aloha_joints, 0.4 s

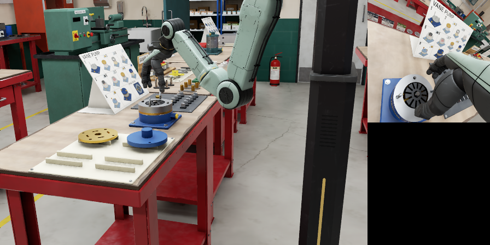R joints 22 11 122 -7 -96 8, 553 -201 148, -1 0 -100, 83 -56 0, 88, tips 19 2 149, 31 110 150, 8 110 150, -13 49 79. Torso joints 709. Base. Camera -105 1245 490, 33 -89 -30, -94 -34 -2
[0.389, 0.187, 2.128, -0.125, -1.682, 0.146, 0.77, 0.019, 0.002, 0.149, 0.031, 0.110, 0.150, 0.008, 0.110, 0.150, -0.013, 0.049, 0.079, 0.709, 0.000, 0.000, 0.000]

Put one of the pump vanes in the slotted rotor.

[0.392, 0.198, 2.132, -0.124, -1.700, 0.142, 0.77, 0.019, 0.003, 0.149, 0.031, 0.109, 0.150, 0.008, 0.109, 0.150, -0.013, 0.049, 0.080, 0.709, 0.000, 0.000, 0.000]
